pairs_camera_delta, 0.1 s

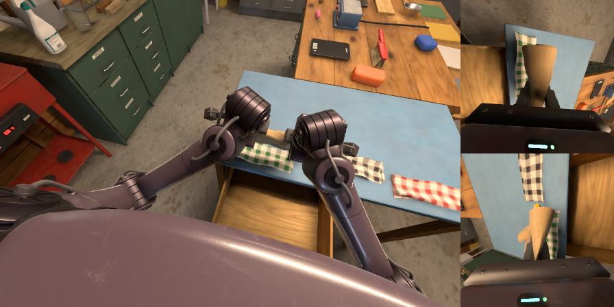R 189 -28 545, 14 6 99, -25 97 -2, 4. L 60 -66 547, 14 5 99, 25 -97 2, 26. Base. Camera 1516, 0 -52 -86

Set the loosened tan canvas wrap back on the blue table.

R: position x=+0 y=-18 z=+8 rotation rx=+0.4 ry=-1.1 rz=+0.1 grip=-1 | L: position x=-3 y=-18 z=+12 rotation rx=-0.6 ry=-0.7 rz=-0.2 grip=-7 | base forward=+0 left=+0 turn_left=+0.0
